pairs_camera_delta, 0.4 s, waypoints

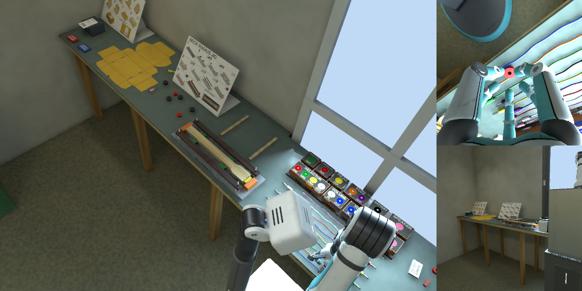R 447 495 1406, -3 62 78, 73 -52 44, 40, tips 0 -28 147, 27 -9 146, 16 23 147, -16 23 147, -26 -9 146. Base. Camera 1446, 3 -62 -78

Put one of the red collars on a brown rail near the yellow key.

position x=-1 y=+22 z=+30 grip=-1 index index_x=+0 index_y=+0 index_z=+1 middle middle_x=+0 middle_y=+0 middle_z=+0 ring ring_x=+0 ring_y=+0 ring_z=+0 little little_x=+0 little_y=+0 little_z=+1 | base forward=+0 left=+0 turn_left=+0.0
